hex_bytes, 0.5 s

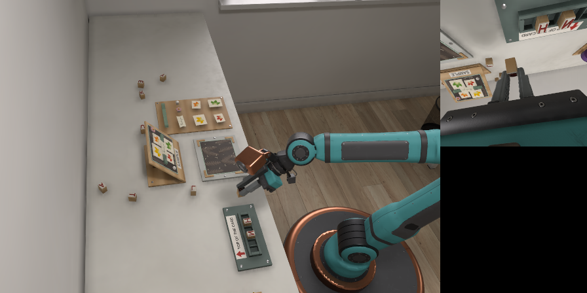R 147 969 680, -69 70 -19, 28 1 -96, 17. Base. Camera 1907, 6 75 66, 100 -8 0

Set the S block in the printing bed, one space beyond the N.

84ED088538777FE86AFFF800800800
